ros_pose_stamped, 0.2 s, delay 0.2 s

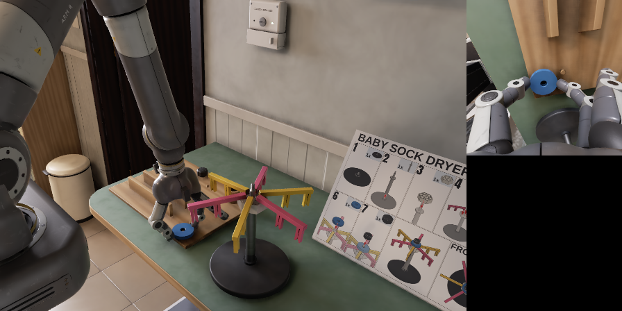R 479 128 872, 9 -2 -100, 97 -20 10, 50, tips 0 -39 176, 30 108 170, 0 35 178, -30 108 170. Base. Camera -2 -524 1497, 63 62 -46, 70 -71 1
pose: {position: {x: 0.4787, y: 0.1280, z: 0.8724}, orientation: {x: 0.774, y: 0.631, z: 0.031, w: 0.036}}
gripper: {position: 0.0500}
thumb: {thumb_x: 0.0000, thumb_y: -0.0387, thumb_z: 0.1757}
index: {index_x: 0.0303, index_y: 0.1082, index_z: 0.1702}
middle: {middle_x: 0.0000, middle_y: 0.0346, middle_z: 0.1779}
ring: {ring_x: -0.0303, ring_y: 0.1085, ring_z: 0.1700}
base: {forward: 0.0000, left: 0.0000, turn_left: 0.000}

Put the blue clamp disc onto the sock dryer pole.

pose: {position: {x: 0.4788, y: 0.1280, z: 0.8840}, orientation: {x: 0.774, y: 0.631, z: 0.031, w: 0.036}}
gripper: {position: 0.0354}
thumb: {thumb_x: 0.0000, thumb_y: -0.0330, thumb_z: 0.1745}
index: {index_x: 0.0303, index_y: 0.1094, index_z: 0.1693}
middle: {middle_x: 0.0000, middle_y: 0.0250, middle_z: 0.1757}
ring: {ring_x: -0.0303, ring_y: 0.1088, ring_z: 0.1700}
base: {forward: 0.0001, left: 0.0000, turn_left: 0.000}
